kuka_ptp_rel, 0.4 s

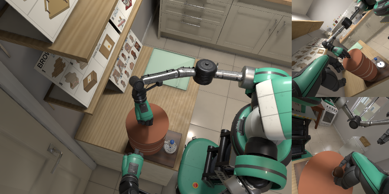R joints 90 -1 -73 37 114 -97 -82, 504 62 394, -1 0 -100, -58 82 0, 20, tips 15 22 125, 15 70 125, 7 43 74, -10 40 66, -22 39 60. L joints 63 43 -11 76 99 -110 -59, 485 298 520, 19 -25 -95, -4 97 -26, 24, tips 15 -27 124, 23 -67 125, 6 -66 125, -10 -40 66, -22 -40 59. Torso joints 446. Base. Camera 382 484 1556, 13 -42 -90, -96 -29 0

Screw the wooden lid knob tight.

R: PTP_REL {A1 -1.05, A2 10.11, A3 -2.73, A4 17.49, A5 0.22, A6 12.97, A7 18.87}
R: GRIP(3.3)
R: SET_thumb({thumb_x 0.9, thumb_y 7.8, thumb_z -1.8})
R: SET_index({index_x 1.2, index_y -8.8, index_z -1.8})
R: SET_middle({middle_x 0.1, middle_y 0.1, middle_z -4.2})
R: SET_ring({ring_x 0.0, ring_y 0.0, ring_z -2.9})
R: SET_little({little_x 0.8, little_y 0.0, little_z -3.0})
L: PTP_REL {A1 0.37, A2 -0.16, A3 -0.19, A4 -0.16, A5 -0.11, A6 -0.05, A7 0.14}
L: GRIP(23.8)
SET_torso({t1 -1.4})
